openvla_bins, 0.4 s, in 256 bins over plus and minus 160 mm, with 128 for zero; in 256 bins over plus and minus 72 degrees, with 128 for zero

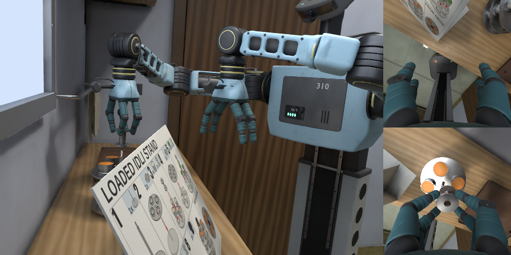R -187 3 870, -6 98 18, -63 -17 76, 26, tips 19 -20 131, 19 22 131, -19 22 131, -19 -21 131. L 88 14 792, -6 98 17, -67 -17 72, 112, tips 19 66 131, 19 -66 131, -19 -66 131, -19 66 131. Base. Camera 386, 7 -98 -17

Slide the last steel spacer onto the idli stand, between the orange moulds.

128 131 123 129 125 128 25 128 128 128 128 128 128 128 128 128 128 128 128 128 128 128 128 128 128 255 128 128 128 128 128 128 128 128 128 128 128 128 128 128 128
